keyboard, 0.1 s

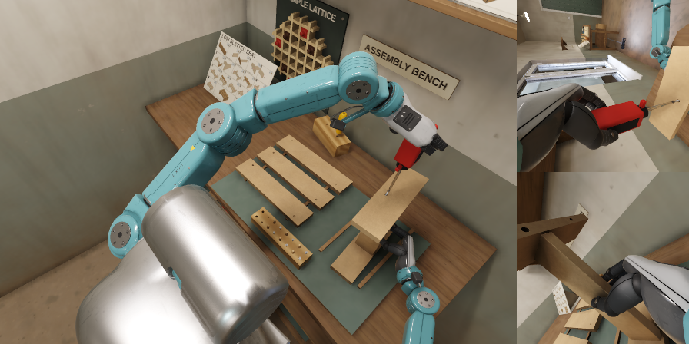R 356 797 449, -71 0 70, 70 0 71, 12, tips 14 31 124, 23 58 125, 3 58 125. L 337 443 464, 55 69 47, -63 -2 77, 36, tips 17 -21 124, 23 -72 126, 7 -72 125. Base. Camera 959, 0 77 64, 100 0 0

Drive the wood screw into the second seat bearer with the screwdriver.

R> x12 L> x15
